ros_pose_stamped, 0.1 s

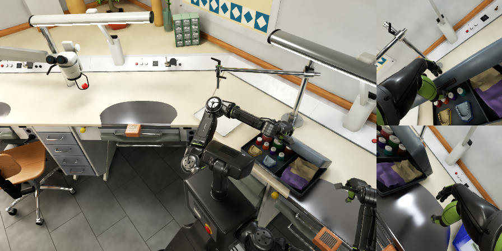R 544 -275 166, 6 4 -100, 86 50 7, 46, tips 15 16 125, 24 77 125, 7 77 126, -10 40 67, -21 39 59. L 527 90 231, 25 2 -97, -96 -12 -25, 47, tips 15 -16 124, 24 -78 125, 6 -78 125, -10 -40 66, -21 -39 60. Base. Camera -316 -392 1235, 35 61 -71, 83 -55 -6
right_pose: {position: {x: 0.5442, y: -0.2754, z: 0.1664}, orientation: {x: 0.498, y: 0.866, z: 0.033, w: 0.018}}
right_gripper: {position: 0.0456}
right_thumb: {thumb_x: 0.0149, thumb_y: 0.0165, thumb_z: 0.1246}
right_index: {index_x: 0.0239, index_y: 0.0772, index_z: 0.1253}
right_middle: {middle_x: 0.0065, middle_y: 0.0771, middle_z: 0.1256}
right_ring: {ring_x: -0.0099, ring_y: 0.0401, ring_z: 0.0665}
right_little: {little_x: -0.0213, little_y: 0.0390, little_z: 0.0594}
left_pose: {position: {x: 0.5273, y: 0.0901, z: 0.2307}, orientation: {x: -0.742, y: 0.658, z: -0.087, w: 0.094}}
left_gripper: {position: 0.0472}
left_thumb: {thumb_x: 0.0151, thumb_y: -0.0156, thumb_z: 0.1242}
left_index: {index_x: 0.0236, index_y: -0.0776, index_z: 0.1251}
left_middle: {middle_x: 0.0064, middle_y: -0.0780, middle_z: 0.1252}
left_ring: {ring_x: -0.0096, ring_y: -0.0399, ring_z: 0.0658}
left_little: {little_x: -0.0215, little_y: -0.0392, little_z: 0.0598}
base: {forward: 0.0000, left: 0.0000, turn_left: 0.000}

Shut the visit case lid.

right_pose: {position: {x: 0.5442, y: -0.2755, z: 0.1662}, orientation: {x: 0.498, y: 0.866, z: 0.033, w: 0.018}}
right_gripper: {position: 0.0460}
right_thumb: {thumb_x: 0.0150, thumb_y: 0.0162, thumb_z: 0.1246}
right_index: {index_x: 0.0238, index_y: 0.0771, index_z: 0.1253}
right_middle: {middle_x: 0.0065, middle_y: 0.0767, middle_z: 0.1256}
right_ring: {ring_x: -0.0098, ring_y: 0.0402, ring_z: 0.0663}
right_little: {little_x: -0.0211, little_y: 0.0390, little_z: 0.0591}
left_pose: {position: {x: 0.5160, y: 0.0886, z: 0.2176}, orientation: {x: -0.741, y: 0.657, z: -0.095, w: 0.104}}
left_gripper: {position: 0.0497}
left_thumb: {thumb_x: 0.0152, thumb_y: -0.0142, thumb_z: 0.1241}
left_index: {index_x: 0.0236, index_y: -0.0786, index_z: 0.1251}
left_middle: {middle_x: 0.0064, middle_y: -0.0795, middle_z: 0.1252}
left_little: {little_x: -0.0213, little_y: -0.0392, little_z: 0.0599}
base: {forward: -0.0001, left: 0.0001, turn_left: 0.000}
